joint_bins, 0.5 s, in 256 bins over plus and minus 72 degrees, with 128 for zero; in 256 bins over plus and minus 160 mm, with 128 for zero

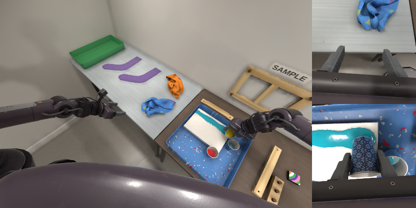R joints 49 67 -74 91 -54 -10 -45, 473 -346 96, 18 16 -97, -48 -85 -23, 48. L joints 57 87 -95 115 -15 -4 69, 459 291 171, 54 -39 -75, -59 -80 0, 72. Torso joints 905. Base. Camera 126 13 765, 56 11 -82, 19 -98 0

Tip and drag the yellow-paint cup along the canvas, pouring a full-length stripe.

130 127 127 125 127 129 119 100 128 128 128 128 128 128 128 166 128 128 128 128
